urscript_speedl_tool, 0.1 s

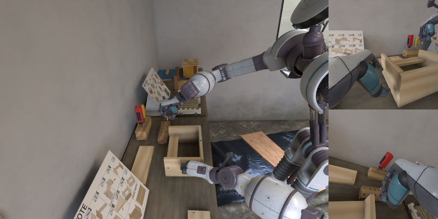R -47 695 1122, -14 99 8, -85 -16 49, 0, tips 24 44 132, 27 68 135, 9 55 81. L 60 794 766, -20 78 60, 94 33 -12, 41, tips 21 -15 153, 21 -100 155, 9 -54 93. Base. Camera 1704, -5 49 87, 100 9 0

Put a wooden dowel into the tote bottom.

speedl(in_tool([0.072, -0.212, -0.037, 0.00, 0.11, -0.67]), a=5) # right
rq_move(254) # right
set_thumb([0.000, 0.000, 0.000]) # right
set_index([0.000, 0.000, 0.000]) # right
set_middle([0.000, 0.000, 0.000]) # right
speedl(in_tool([0.000, 0.000, 0.000, 0.00, 0.00, 0.00]), a=5) # left
rq_move(167) # left
set_thumb([0.000, 0.000, 0.000]) # left
set_index([0.000, 0.000, 0.000]) # left
set_middle([0.000, 0.000, 0.000]) # left
set_base([0.000, 0.000, 0.00])
